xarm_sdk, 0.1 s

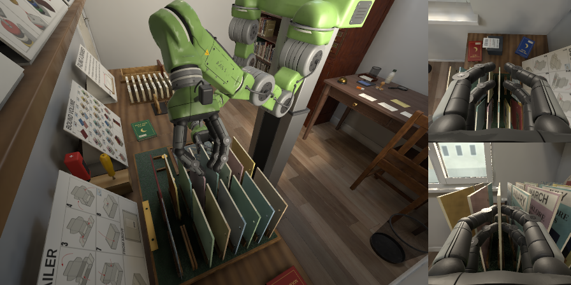R 423 243 183, 0 100 0, 100 0 0, 0, tips 18 -7 146, 18 7 147, -18 7 147, -18 -7 146. L 555 486 413, 0 61 -79, 100 -1 0, 14, tips 18 15 147, 18 -15 147, -18 -15 146, -18 15 146. Base. Camera 655 717 695, -33 -67 -66, -91 40 5
right.set_servo_cartesian([422.9, 243.3, 182.8, 20.8, -89.9, -110.9])
right.set_gripper_position(0)
right.move_thumb(18.4, -7.0, 146.3)
right.move_index(18.4, 7.3, 146.8)
right.move_middle(-18.4, 7.4, 146.5)
right.move_ring(-18.4, -7.0, 146.0)
left.set_servo_cartesian([555.2, 486.0, 412.7, -179.9, -37.8, 89.6])
left.set_gripper_position(92)
left.move_thumb(18.4, 14.6, 146.6)
left.move_index(18.4, -15.0, 146.8)
left.move_middle(-18.4, -15.0, 146.3)
left.move_ring(-18.4, 14.9, 146.2)
base.move(0.0, 0.0, 0.0)

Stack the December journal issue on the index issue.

right.set_servo_cartesian([423.2, 238.7, 193.9, -4.7, -89.9, -85.3])
right.move_thumb(18.4, 18.6, 130.8)
right.move_index(18.4, -29.9, 121.4)
right.move_middle(-18.4, -28.8, 122.1)
right.move_ring(-18.4, 25.7, 123.4)
left.set_servo_cartesian([555.2, 486.1, 412.7, -179.9, -37.8, 89.7])
left.set_gripper_position(91)
left.move_index(18.4, -15.4, 147.0)
left.move_middle(-18.4, -15.2, 146.3)
left.move_ring(-18.4, 15.0, 146.2)
